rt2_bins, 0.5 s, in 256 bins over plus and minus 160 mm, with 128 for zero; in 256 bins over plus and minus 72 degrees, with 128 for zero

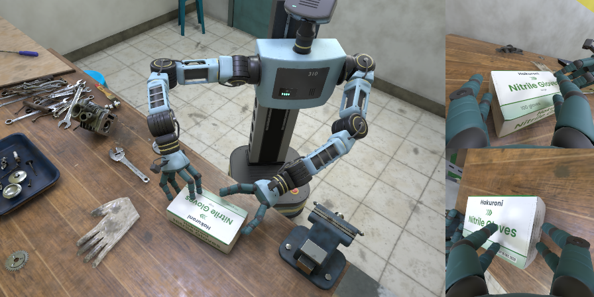R 532 -437 849, 57 26 -78, -32 -80 -50, 69, tips 19 -43 131, 19 43 131, -19 36 131, -19 -42 131. L 611 -288 866, 44 -88 -17, -84 -47 28, 112, tips 19 66 131, 19 -66 131, -19 -57 134, -19 66 131. Camera 1046 -377 1617, -67 7 -74, 6 100 3

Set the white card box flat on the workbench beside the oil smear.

0 129 129 128 128 128 128 97 128 128 128 128 128 128 128 130 128 128 128 128 127 127 128 128 128 128 0 128 128 128 128 128 128 128 123 127 128 128 128
